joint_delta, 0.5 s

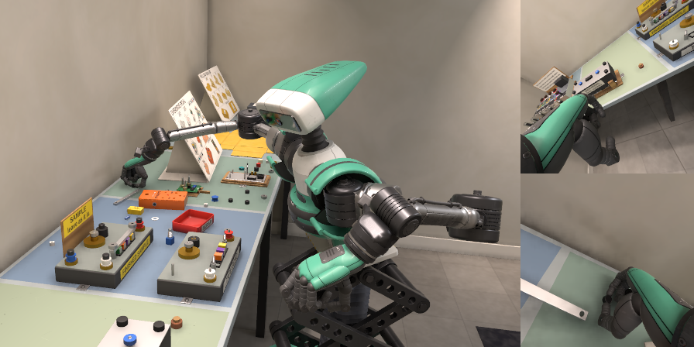R joints 123 77 -111 93 61 -62 61, 608 -489 -4, 1 -1 -100, 81 -58 1, 5, tips 17 32 107, 18 60 108, 6 44 74, -10 40 66, -22 39 60. L joints 96 136 -63 105 125 -75 -36, 283 580 167, 1 0 -100, -99 16 -1, 23, tips 16 -20 107, 17 -73 108, 6 -43 74, -10 -40 66, -22 -39 60. Torso joints 114. Base. Camera 545 1279 663, -21 -92 -33, -98 20 5

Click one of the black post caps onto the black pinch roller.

R514504515506515472478496t501504498i501496498m500500494r500501495l501501497 L500500500500500500499499t499500500i500500500m500500500r500500500l500500500 B500500500
